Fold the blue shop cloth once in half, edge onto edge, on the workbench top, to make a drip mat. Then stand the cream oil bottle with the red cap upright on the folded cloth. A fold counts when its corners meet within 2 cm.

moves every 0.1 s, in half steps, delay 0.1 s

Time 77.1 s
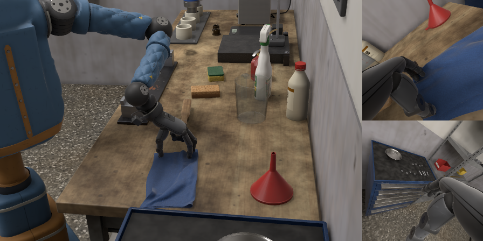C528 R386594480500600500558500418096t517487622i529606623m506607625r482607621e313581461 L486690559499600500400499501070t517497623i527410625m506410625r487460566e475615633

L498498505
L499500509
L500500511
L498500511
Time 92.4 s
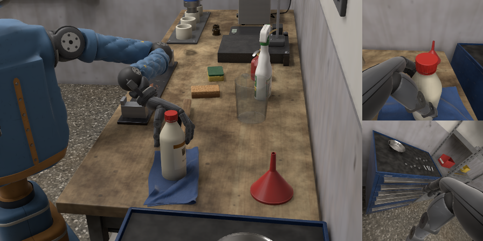C528 R386617480500600500558500418096t517487622i529606623m506607625r482607621e315602458 L487665537508580440401500487068t517501625i527416625m506416625r486457556e473639639

Lt500508498i501488500m500488500r500501504
Lt500512497i502483500m500479500r500503506
Li502484499m500481500r500502507
Lt500506498i501491498r500501506
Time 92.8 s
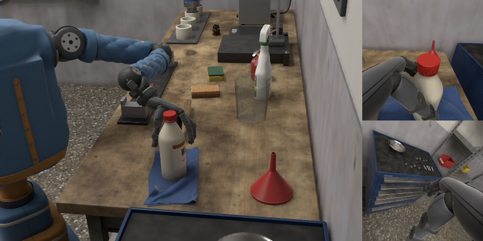C528 R386617480500600500558500418096t517487622i529606623m506607625r482607621e315602458 L487665537508580440401500487092t517509623i528401625m506401625r487459561e473639639

Li501495498r500500505
hold
Lm500499500
hold
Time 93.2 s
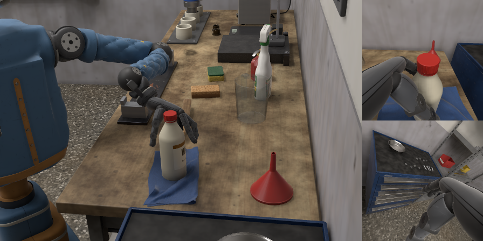C528 R386617480500600500558500418096t517487622i529606623m506607625r482607621e315602458 L487666537508580440401500487096t517513622i529398625m506394625r487460566e473639639

hold
hold
hold
hold
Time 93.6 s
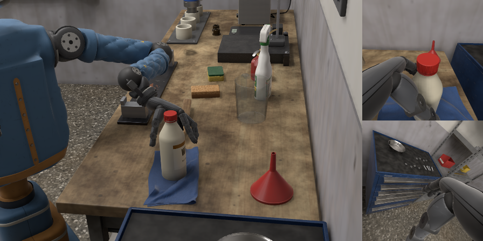C528 R386617480500600500558500418096t517487622i529606623m506607625r482607621e315602458 L487666537508580440401500487096t517513622i529398625m506393625r487459567e473639639

hold
hold
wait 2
L496490501
L496474506
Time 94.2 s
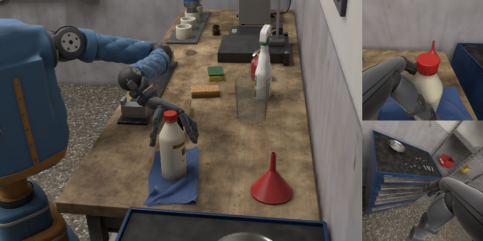C528 R386617480500600500558500418096t517487622i529606623m506607625r482607621e315602458 L487665537508580440401500487096t517513622i529398625m506393625r487459567e473639639

L496454512
L498440518
L503434525502502499500
L510436532504504500500
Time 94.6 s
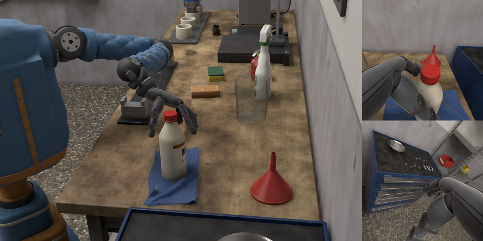C528 R386617480500600500558500418096t517487622i529606623m506607625r482607621e315602458 L487657539508579440401500487096t517513622i529398625m506393625r487459567e474634640

L518440540506508500500
L524444544509512501500e469350563
L527446548509514501500e451360557
L531446552509514501500e438382552
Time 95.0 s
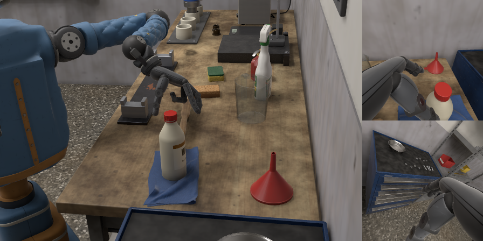C528 R386617480500600500558500418096t517487622i529606623m506607625r482607621e315602458 L490645547504582444400500493096t517513622i529398625m506393625r487460567e471609651

L531450552511514500500
L525456544509510501500
L519468531504508500500
L508482516
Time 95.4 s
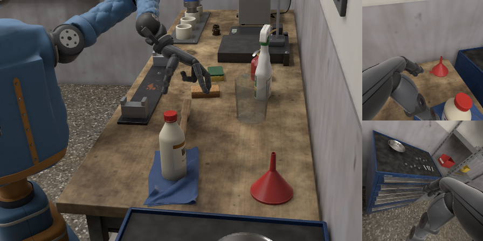C528 R385617480500600500558500418096t517487622i529606623m506607625r482607621e315602458 L497635558498586449400500503096t517513622i529398625m506393625r487460567e458588661

L500492506502502499500
hold
hold
hold
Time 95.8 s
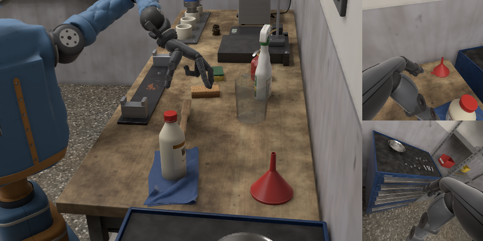C528 R386617480500600500558500418096t517487622i529606623m506607625r482607621e315602458 L499633560497587450400500505096t517513622i529398625m506393625r487459567e455586662

hold
hold
L497500499
hold
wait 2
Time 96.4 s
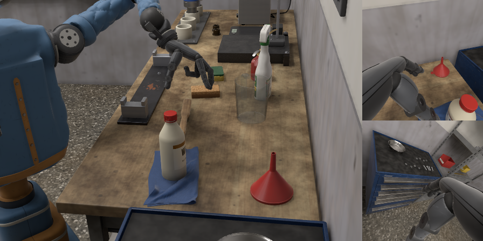C528 R386617480500600500558500418096t517487622i529606623m506607625r482607621e315602458 L499633560497587450400500505096t517513622i529398625m506393625r487459567e456586662

hold
hold
hold
hold
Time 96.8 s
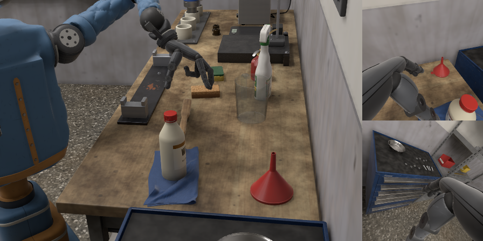C528 R386617480500600500558500418096t517487622i529606623m506607625r482607621e315602458 L499633560497587450400500505096t517513622i529398625m506393625r487459567e456586662

hold
hold
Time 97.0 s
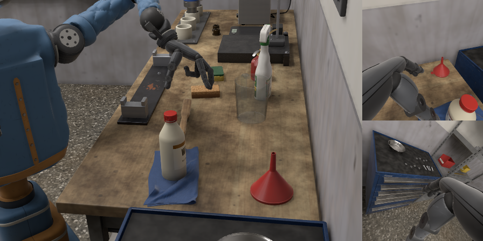C528 R386617480500600500558500418096t517487622i529606623m506607625r482607621e315602458 L499633560497587450400500505096t517513622i529398625m506393625r487460567e456586662

hold
hold
hold
hold
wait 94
done
